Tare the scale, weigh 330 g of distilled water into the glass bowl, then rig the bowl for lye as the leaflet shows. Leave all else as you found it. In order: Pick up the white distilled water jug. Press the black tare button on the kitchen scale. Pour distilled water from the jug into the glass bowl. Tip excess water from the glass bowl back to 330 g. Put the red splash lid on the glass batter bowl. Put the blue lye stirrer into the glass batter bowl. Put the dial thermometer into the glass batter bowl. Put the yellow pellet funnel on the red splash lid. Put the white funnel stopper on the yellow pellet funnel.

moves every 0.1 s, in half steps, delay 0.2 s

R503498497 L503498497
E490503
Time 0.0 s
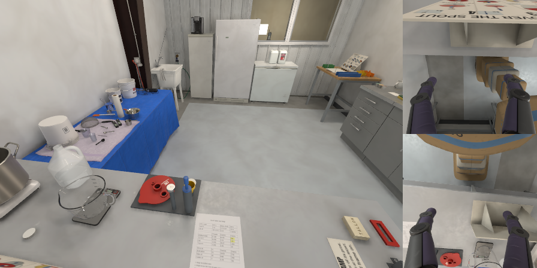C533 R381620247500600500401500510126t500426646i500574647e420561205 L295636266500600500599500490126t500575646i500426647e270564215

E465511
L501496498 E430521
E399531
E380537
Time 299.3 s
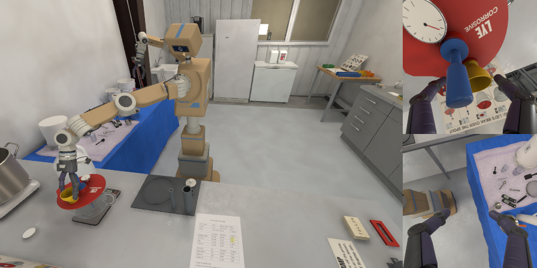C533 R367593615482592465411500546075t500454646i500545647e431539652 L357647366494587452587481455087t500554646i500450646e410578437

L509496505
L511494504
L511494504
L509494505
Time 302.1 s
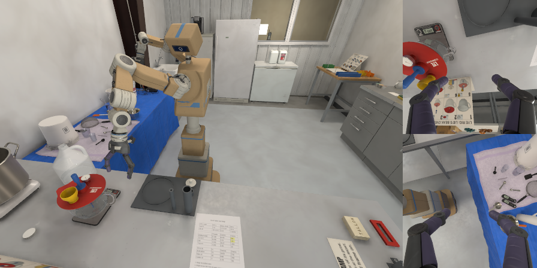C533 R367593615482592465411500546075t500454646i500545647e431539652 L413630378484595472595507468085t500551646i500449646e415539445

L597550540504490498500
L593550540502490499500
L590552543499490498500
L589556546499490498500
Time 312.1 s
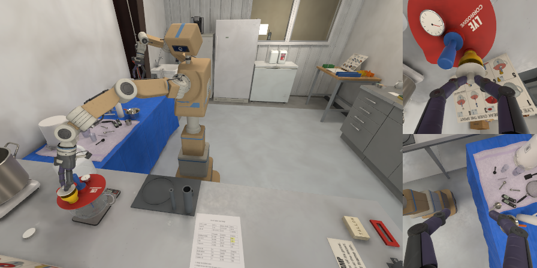C533 R367593615482592465411500546075t500454646i500545647e431539652 L359635366475591467579500439010t500515645i500489646e414560434

L504498505
L504502505
L504504503
L504506503
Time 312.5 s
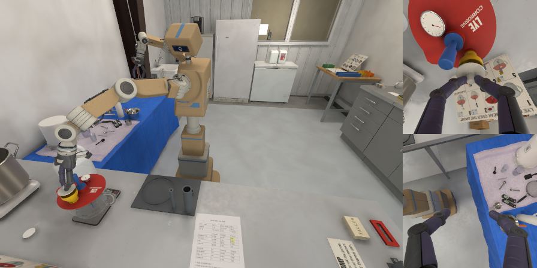C533 R367593615482592465411500546075t500454646i500545647e431539652 L359635366475591467579500439010t500515645i500489646e414560434

L505508502
L504508505
L504506505
L504506505
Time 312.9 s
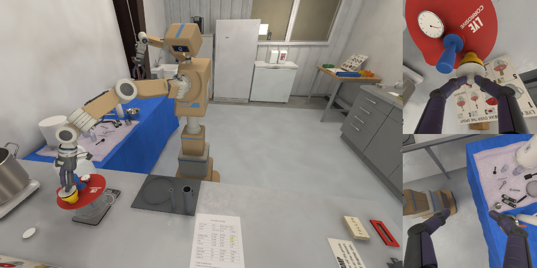C533 R367593615482592465411500546075t500454646i500545647e431539652 L359638366475591467579500439010t500515645i500489646e414562433

L504504505
hold
L504496505
hold
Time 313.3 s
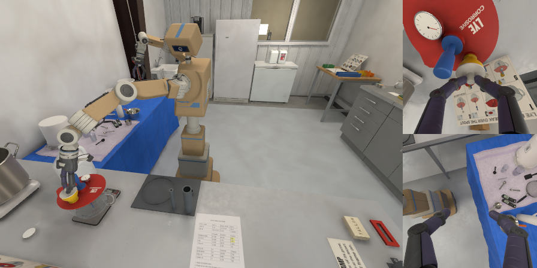C533 R367593615482592465411500546075t500454646i500545647e431539652 L359639366475591467579500439010t500515645i500489646e414563433

L504496503
hold
hold
hold
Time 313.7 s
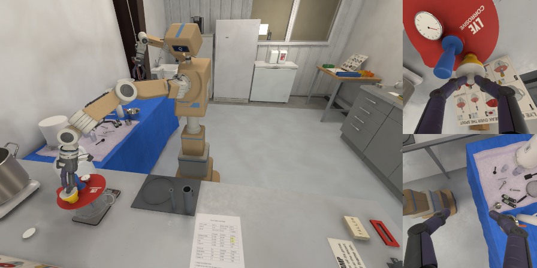C533 R367593615482592465411500546075t500454646i500545647e431539652 L359639366475591467579500439010t500515645i500489646e414563433

Lt500490496i500513494
Lt500498499i500502499
Lt500502500i500498500
Lt500504500i500497500
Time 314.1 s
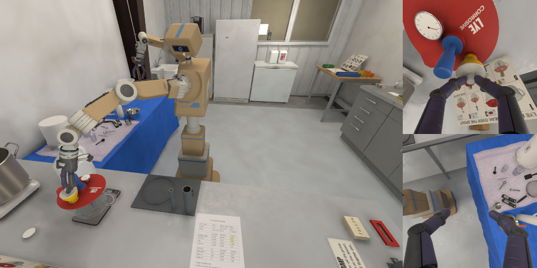C533 R367593615482592465411500546075t500454646i500545647e431539652 L359639366475591467579500439010t500515645i500489646e414563433

Lt500508500i500491500
Lt500510500i500488500
Lt500505500i500491500
hold
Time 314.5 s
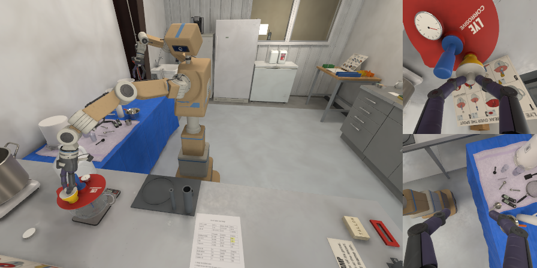C533 R367593615482592465411500546075t500454646i500545647e431539652 L359639366475591467579500439019t500520646i500484646e414563433

hold
hold
L504490505t500510501i500489501
L507482505t500521501i500479501
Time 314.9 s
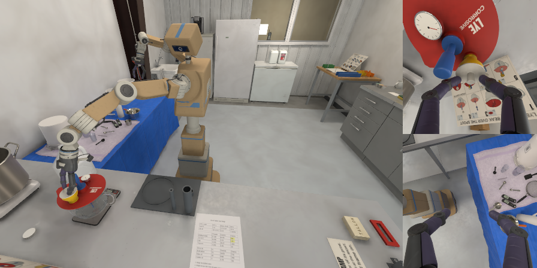C533 R367593615482592465411500546075t500454646i500545647e431539652 L359639366475591467579500439033t500525646i500476646e414563433

L508472507t500518500i500481500
L509462509
L511448513
L515438522t500501500
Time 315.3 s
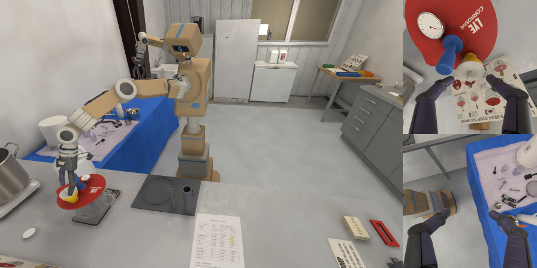C533 R367593615482592465411500546075t500454646i500545647e431539652 L359637366475591467579500439067t500543647i500459647e414560434

L529430541501500497500
L545424560
L556422570
L556426570500500500500
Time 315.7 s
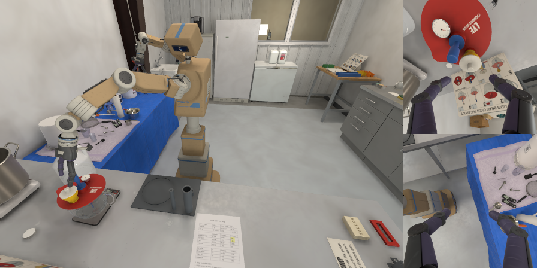C533 R367593615482592465411500546075t500454646i500545647e431539652 L362625370475591467579500439075t500546646i500454646e414548440

L546442558
L531462536
L516480519
hold
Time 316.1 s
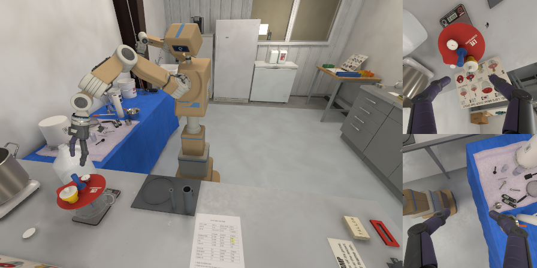C533 R367593615482592465411500546075t500454646i500545647e431539652 L372611383474591467579500439075t500546646i500454646e415530455

L504498503
hold
hold
hold
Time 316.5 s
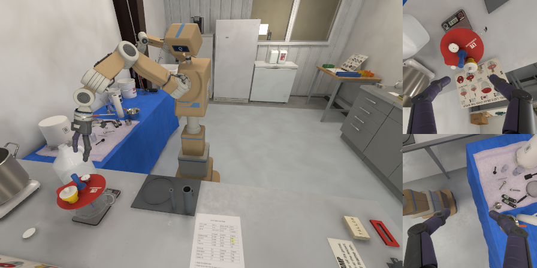C533 R367593615482592465411500546075t500454646i500545647e431539652 L374609385475591467579500439075t500546646i500454646e416528458

hold
hold
hold
hold
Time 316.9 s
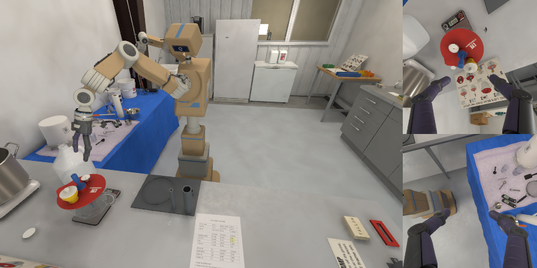C533 R367593615482592465411500546075t500454646i500545647e431539652 L374609385475591467579500439075t500546646i500454646e416528458

hold
hold
hold
hold
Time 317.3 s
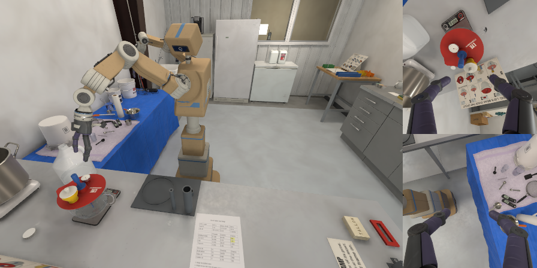C533 R367593615482592465411500546075t500454646i500545647e431539652 L374609385475591467579500439075t500546646i500454646e416528458

hold
hold
hold
hold
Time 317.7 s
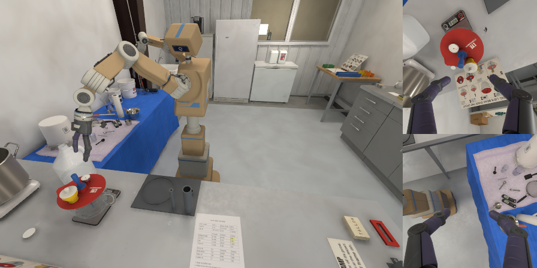C533 R367593615482592465411500546075t500454646i500545647e431539652 L374609385475591467579500439075t500546646i500454646e416528458

done
